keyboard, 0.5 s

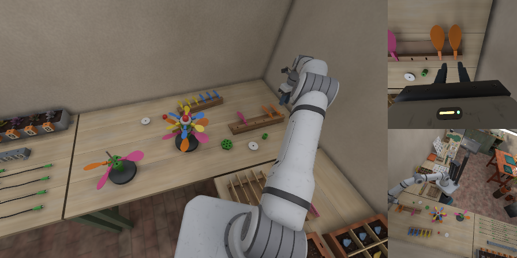R 497 662 678, 2 100 -7, 93 1 36, 26. Base. Head 11 53. Camera 801, 0 80 60, 100 0 0

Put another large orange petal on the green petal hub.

> d9 f42 w4 e1
